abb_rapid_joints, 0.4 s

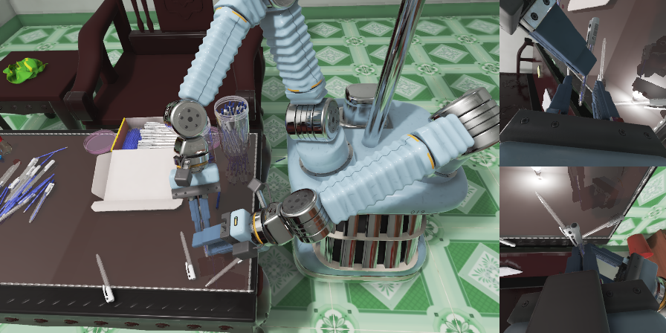R joints 24 -10 -18 123 15 36 107, 380 -456 98, 52 10 -85, -25 97 -4, 8. L joints -42 66 17 68 35 21 21, 419 -445 89, -2 -86 -51, -10 51 -86, 36. Torso joints 170. Camera 744 -315 672, -68 -6 -73, -5 100 -4
T_ROB_R: MoveAbsJ [24.2,-10.2,-17.8,122.7,15.3,36.1,106.6], vmax, fine, tool0;
T_ROB_R: g_MoveTo 7.7;
T_ROB_L: MoveAbsJ [-42.1,66.0,17.3,68.5,34.8,21.4,20.5], vmax, fine, tool0;
T_ROB_L: g_MoveTo 35.7;
Set_torso [170.0];

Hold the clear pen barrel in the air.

T_ROB_R: MoveAbsJ [24.2,-10.1,-17.8,122.7,15.3,36.1,106.5], vmax, fine, tool0;
T_ROB_R: g_MoveTo 0.0;
T_ROB_L: MoveAbsJ [-42.0,66.1,17.3,68.6,34.8,21.3,20.5], vmax, fine, tool0;
T_ROB_L: g_MoveTo 0.0;
